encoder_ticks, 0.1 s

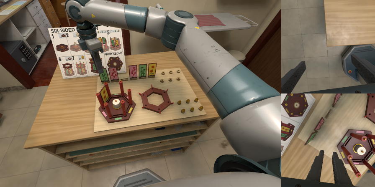R joints 93 5 -84 73 -89 97 -42, 651 62 178, -1 0 -100, -93 -36 1, 24. L joints -9 113 14 127 110 -80 40, 409 443 228, 0 0 -100, 0 -100 0, 128. Torso joints 657. Base. Head -14 50. Camera 129 -16 577, 62 -16 -77, -25 -97 0
3103,2100,1098,2883,1035,3152,1573,24,1941,3331,2211,3493,3304,1141,2503,128,657,0,0,2048,1885,2621

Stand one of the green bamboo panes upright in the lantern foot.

3100,2071,1088,2781,1019,3141,1628,24,1941,3331,2210,3493,3304,1141,2503,128,657,0,0,2048,1886,2621
